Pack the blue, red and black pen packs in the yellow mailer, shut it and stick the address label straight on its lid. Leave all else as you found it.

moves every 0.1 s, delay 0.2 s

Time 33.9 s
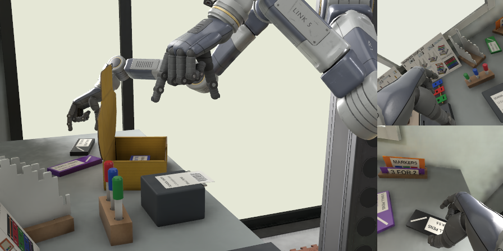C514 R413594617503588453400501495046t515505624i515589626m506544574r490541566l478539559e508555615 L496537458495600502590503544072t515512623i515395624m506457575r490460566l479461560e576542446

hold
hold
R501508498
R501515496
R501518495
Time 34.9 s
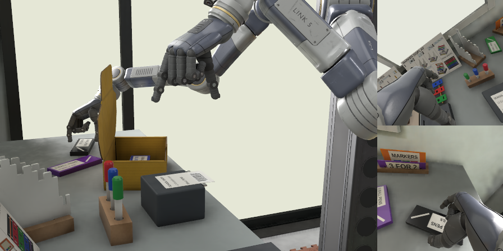C514 R413604614503588453400501495046t515505624i515589626m506544574r490541566l478539559e509556614 L497537458495600502590503544072t515512623i515395624m506457575r490460566l479461560e576542446

R501508499t500504500i500496500
Rt500504500i500495500
R500501501
Rt500503500i500501500
Rt500499500
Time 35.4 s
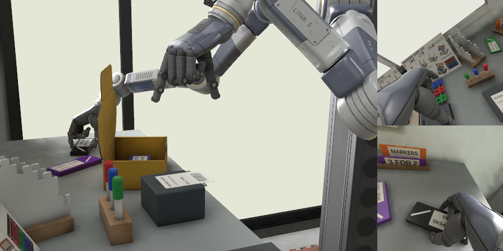C514 R413608613503588453400500495037t515511624i515583626m506544574r490541566l478539559e510556614 L497537458495600502590503544072t515512623i515395624m506457575r490460566l479461560e576542446

Rt500505500i500493500m500500499
Rt501511499i501485499m500500497r500500497l501500498
Rt501517498i501481497
Rm500500497r500500497l501501497
Rt501519497i501482497m500500497r500500497
R500500500i502483497m500500497l501500498
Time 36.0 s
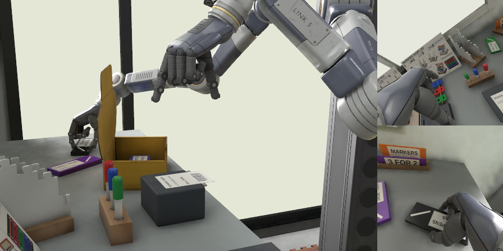C514 R413608613503588453400500495032t515514624i515578625m506544571r490540563l479539558e509556614 L496537458495600502590503544072t515512623i515395624m506457575r490460566l479461560e576542446

Rm500500497r500500497l500500498
Rm500500497l500500498
Rm500500497r500501497l500500498
hold
Rm500500497r500501497l500501498
